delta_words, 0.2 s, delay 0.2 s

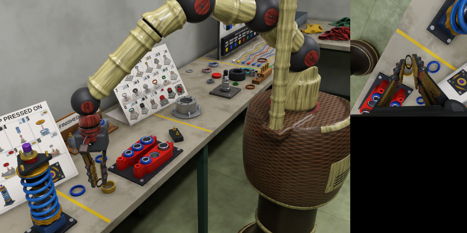R -279 696 877, -2 100 0, -100 -2 0, 18. Base. Camera 799, -2 48 88, 100 5 0

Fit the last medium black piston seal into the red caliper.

R right 62 up 7 away 74 cw 13 tipright 1 close 4 B500500500
